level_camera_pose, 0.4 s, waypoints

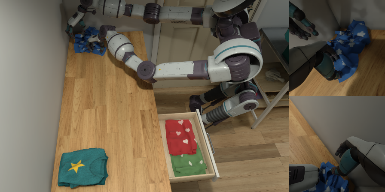R -418 1066 1364, 0 100 0, -83 0 -56, 52, tips 21 22 153, 30 94 155, 6 95 155. L -296 1194 1352, -1 100 1, 94 1 -34, 51, tips 21 -22 153, 30 -94 154, 6 -94 154. Base. Camera 2019, 4 79 61, 100 -5 0
R396766591500600500417500444052t500500500i500500500m500500500 L426798588499600501594501466051t500500500i500500500m500500500 B500500500

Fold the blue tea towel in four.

R396767591500600500417500445052t500501500i500499500 L426800588499600501594501465051t500499500i500501500
